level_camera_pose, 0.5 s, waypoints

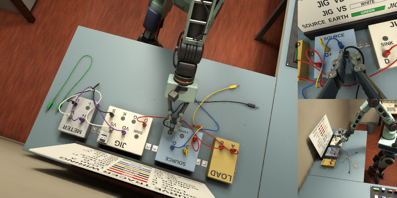R 73 846 167, -14 77 -63, -98 0 22, 11. Base. Camera 1772, -1 95 30, 100 1 0
R518712292486577437402500522011 B500500500

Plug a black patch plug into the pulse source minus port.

R518714292486577437403501522000
